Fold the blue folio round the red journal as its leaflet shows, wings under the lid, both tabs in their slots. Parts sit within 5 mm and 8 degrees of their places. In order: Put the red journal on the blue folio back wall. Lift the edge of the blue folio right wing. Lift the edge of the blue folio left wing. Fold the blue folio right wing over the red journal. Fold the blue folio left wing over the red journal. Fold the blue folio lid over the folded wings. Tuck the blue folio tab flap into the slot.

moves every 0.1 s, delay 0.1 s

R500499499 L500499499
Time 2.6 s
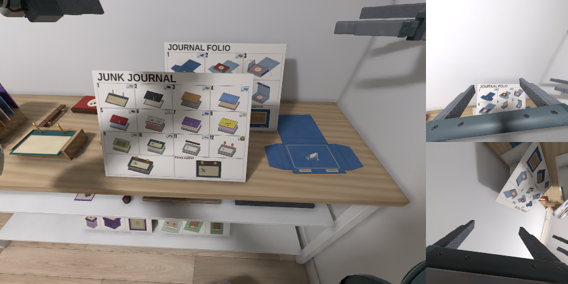C544 R586526385436518575425508434128e569462304 L456511366545518587585462464128e380569306 E488545

E510500
E535501
E569502
E600503
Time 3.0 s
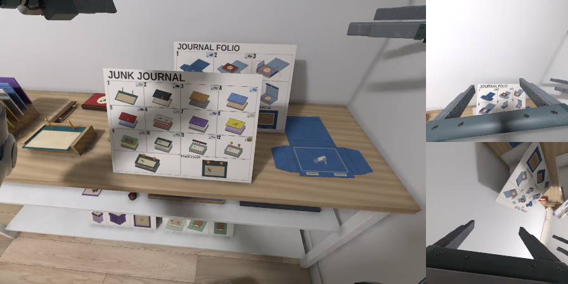C545 R597526379442518579420508440128e574462299 L467511369551519584582462458128e386569315 E492545

E620503
E623503
E609503
E578502
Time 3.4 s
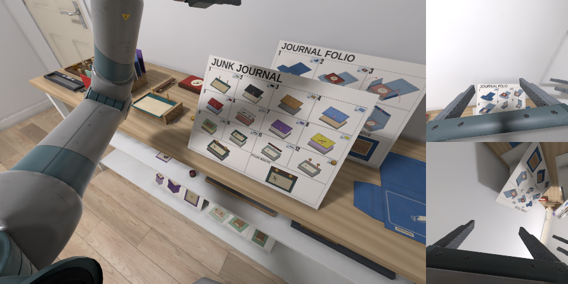C545 R656526317486518597402508484128e599461257 L536511370585519550553462424128e440569360 E520545

hold
hold
hold
hold
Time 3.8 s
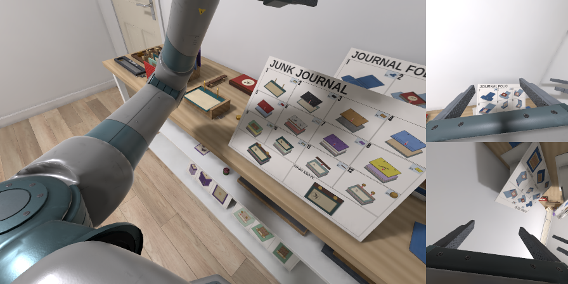C546 R671526284506518598400508505128e602461237 L564511360593519532537462415128e468569370 E532546

hold
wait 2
B500503498
B502512491
B504525481
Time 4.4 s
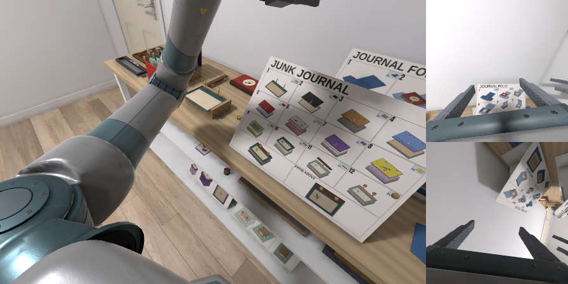C545 R671526283506518598400508505128e602461237 L564511360593519531536462415128e468569370 E532546

B506538472
B507548464
B509556458
B510561454
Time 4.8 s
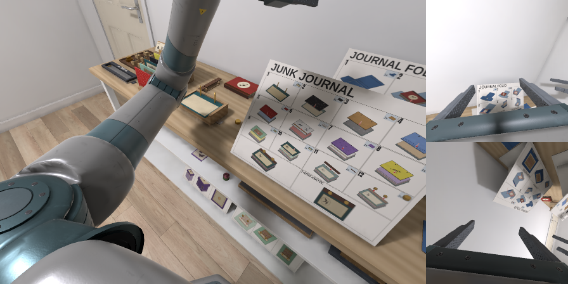C545 R670525283506518598400508505128e604461237 L564511360593519531536462415128e467569368 E532546

B511563453
B511561454
B510557456
B508551461
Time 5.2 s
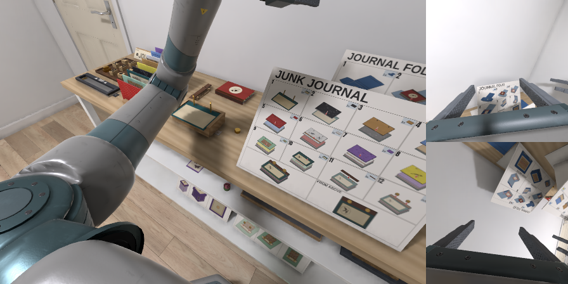C546 R671525283506518598400508505128e605461236 L564511360593519531536462415128e468569367 E532546

B506542469
B504530478
B502517487
hold
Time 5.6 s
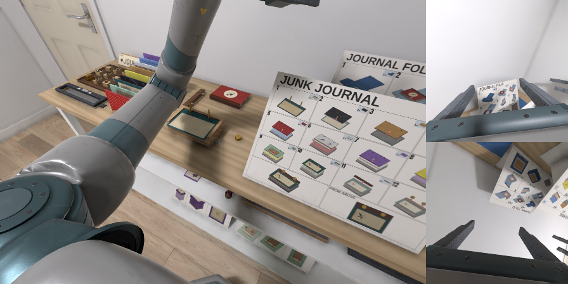C546 R671525283507518598401509505128e604461236 L564511359593518531536462415128e469568369 E532546

hold
hold
hold
hold
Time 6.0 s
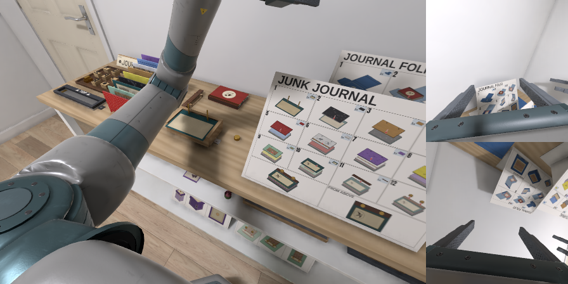C545 R671526283506518598400508505128e602461237 L564511359593519531536462415128e468569370 E532546

hold
hold
hold
hold
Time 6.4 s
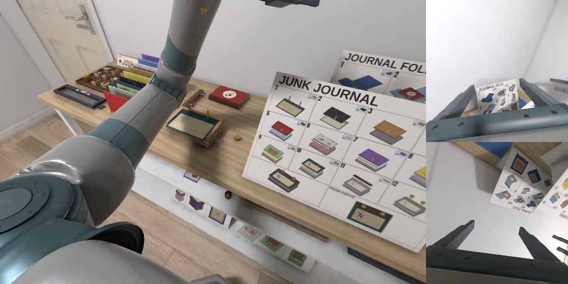C546 R671526283506518598400508505128e602461237 L564511360593519531536462415128e468569370 E532546

R499495499e501498502 L499496499e500498500
R499489499e501491502 L499489499e500492500
R499480499e501483502 L499480499e500483500
R498472499e499477501 L498472499e501475500
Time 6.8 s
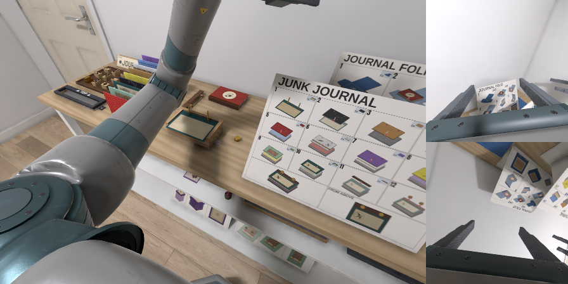C546 R671525283506518598400508505128e602462237 L564510359593519531536462415128e468569370 E532546

R498468499e497474501 L498468499e502471500
R499469499e499475502 L499470499e501473500
R499473500e501476502 L499473499e500475500
R499474500e501476502 L499474499e500476500
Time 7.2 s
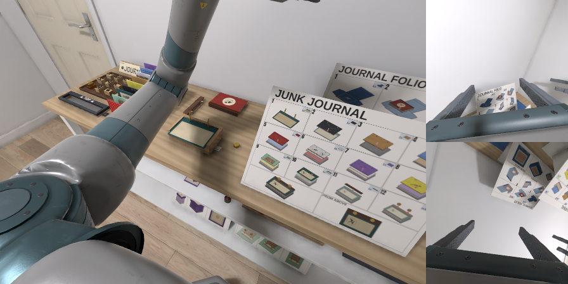C545 R671524283506518598400508505128e601462237 L564509360593519531536462415128e469568370 E532546

R499475500e502476502 L499475499e500477500
R499473499e501476502 L499473499e500477500
R499474499e502476502 L499474499e500477500
R499475499e502476502 L499475499e500478500
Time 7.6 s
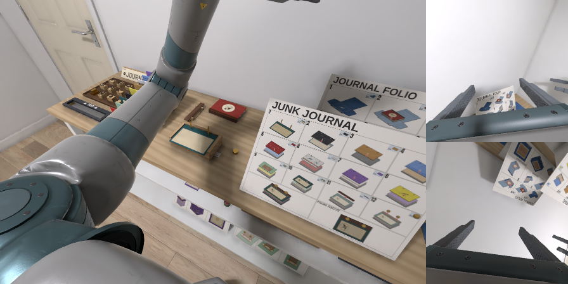C546 R671524283506518598400508505128e601462237 L564509359593519531536462415128e468568370 E532546

R499479499e504477502 L499479499e499481499
R499486499e505484502 L499486499e498489499
hold
hold
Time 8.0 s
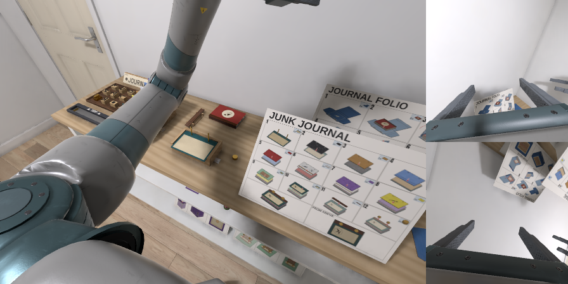C545 R671526283506518598400508505128e602462237 L564511359593519531536462415128e468569370 E532546

hold
hold
hold
R507499502496502496500 L492513507496494502500
R517501505492504493500 L485528515493489503500
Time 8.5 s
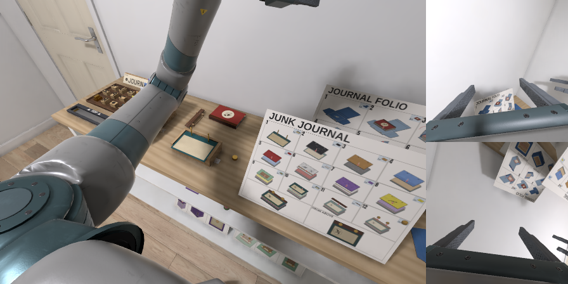C546 R671526283506518598400508505128e602461237 L564511359593519531536462415128e468569370 E532546

R525502509489506490500 L480540523490484504500
R528502511487507489500 L477544526488482505500
R529502510486507488500 L478544525487481506500e488509499
R529502509486507487500 L478543523487480506500e479499502
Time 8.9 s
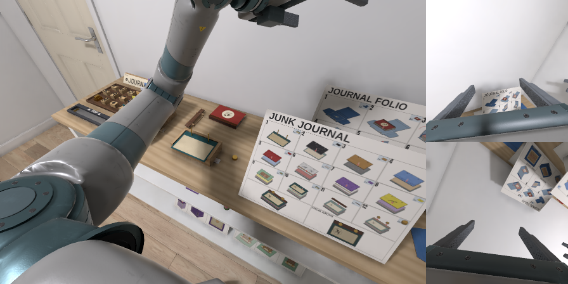C546 R679527286514528595402519509128e600463243 L559523366586526544551456426128e464573369 E532546

R529502509486507487500 L479541523488480506500e471489504
R528502509486508487500 L479540523488480506500e468482505
R527502509486508487500 L479540522487481506500e471480504
R527503509486508488500 L479540522487481506500e475479503
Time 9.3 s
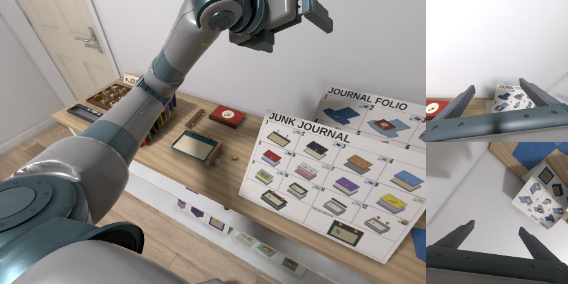C546 R689528289527541587407536512128e596467254 L552538375572540558569450448128e455571370 E532546

R528502509487508488500 L480539522487481506500e480478502
R528502508487507487500 L481538521487481506500e482477502
R527503507486507487500 L482537521487481506500e485478502
R527502508486507487500 L482537520487481506500e490476501
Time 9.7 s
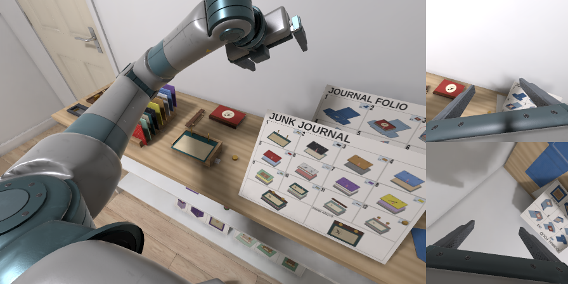C546 R699529293541550577415551513128e593472263 L545552383554554565582449474128e447564371 E532546

R527502508486508487500 L481537521488481506500e493477500
R527503508486508488500 L481537520488481506500e494478501
R527503508486508488500e495528527 L481537520487481506500e495479500
R527503508486508487500e496529526 L481537520487481506500e498480500
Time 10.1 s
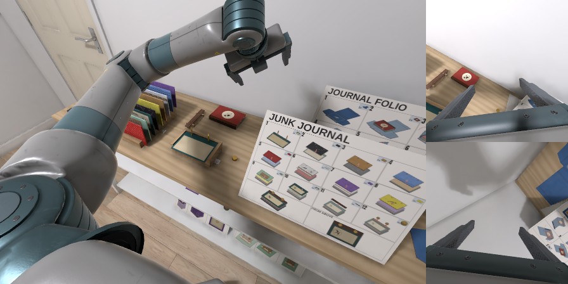C546 R709531296555555563425565509128e590480273 L539566391534567566588453502128e443556372 E532546

R527500508486507487500e497516518 L482536520487481506500e500480500
R527502508486507487500e499530525 L481538520487481506500e502482500
R527502508487507487500 L481538520488480505500e504486500
R528503509486508487500 L481537521488480505500e508494500
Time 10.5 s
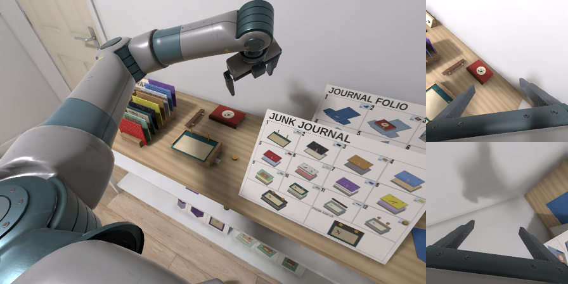C546 R719531299568555548436577503128e589487280 L532580398513579560588462530128e443548371 E532546

R529503509486508487500e505536522 L481539522488481506500e510498501
R529503508486508487500 L480540522487481506500e512502501
R528501508487507487500 L480539522487481505500
R528503508487507487500 L479542522488481505500
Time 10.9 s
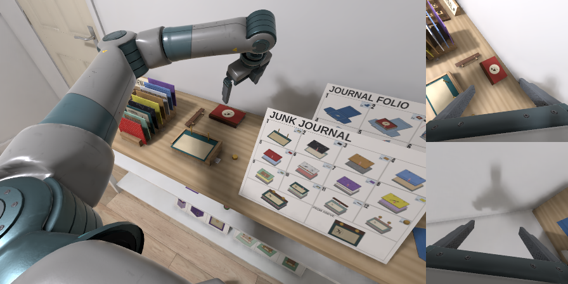C546 R729532302580551532448585494128e590499288 L526593406494587548580475555128e445546371 E532546

R530503509486507487500 L479543523488481505500
R530503509486507487500 L480543524488481506500
R530503508487507488500 L480543524489482506500
R526502507489506489500 L481539521490484505500
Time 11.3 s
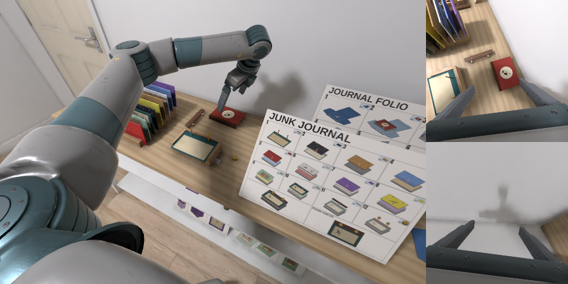C546 R739534306589543517460590483128e594512293 L518609415479593530565490575128e450552372 E532546

R517500504493504492500 L486526514494489503500
R507499501 L493512506
hold
hold
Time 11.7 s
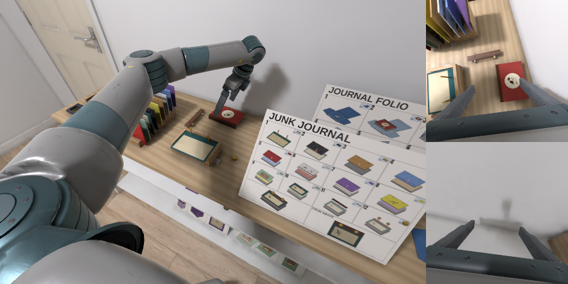C546 R746535308593535508468591475128e598523294 L513620420471594517553501585128e455557371 E532546

hold
hold
hold
R500500497 L501498499
